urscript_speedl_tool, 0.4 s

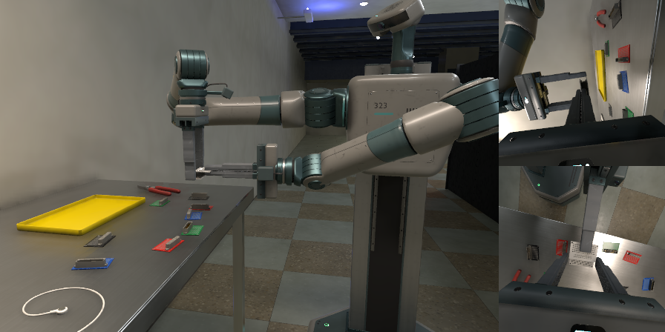R -136 159 850, 0 100 0, -12 0 -99, 68. L -97 152 842, -99 0 12, 0 100 0, 0. Camera 274, 0 17 99, 100 0 0

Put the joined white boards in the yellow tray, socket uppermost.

speedl(in_tool([0.022, -0.001, -0.008, 0.00, -0.01, 0.00]), a=5) # right
rq_move(156) # right
speedl(in_tool([0.000, 0.000, 0.000, 0.00, 0.00, 0.00]), a=5) # left
rq_move(255) # left
